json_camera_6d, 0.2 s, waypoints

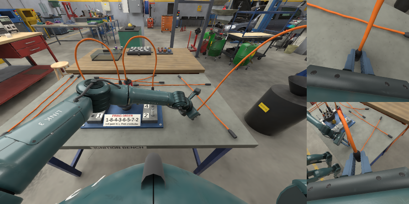R 498 -150 310, -63 20 75, 55 -57 61, 15. L 230 61 571, 62 33 71, 36 68 -63, 15. Base. Head 0 43. Camera 465, 0 -73 -68
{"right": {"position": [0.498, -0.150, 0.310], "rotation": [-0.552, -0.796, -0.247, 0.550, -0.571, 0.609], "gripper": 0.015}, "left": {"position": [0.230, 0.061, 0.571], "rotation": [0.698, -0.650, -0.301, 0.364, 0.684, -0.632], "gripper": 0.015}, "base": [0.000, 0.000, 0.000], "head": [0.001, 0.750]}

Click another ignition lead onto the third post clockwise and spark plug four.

{"right": {"position": [0.489, -0.149, 0.312], "rotation": [-0.556, -0.793, -0.251, 0.543, -0.574, 0.613], "gripper": 0.000}, "left": {"position": [0.223, 0.059, 0.558], "rotation": [0.688, -0.662, -0.296, 0.381, 0.677, -0.630], "gripper": 0.000}, "base": [0.000, 0.000, 0.000], "head": [-0.001, 0.750]}
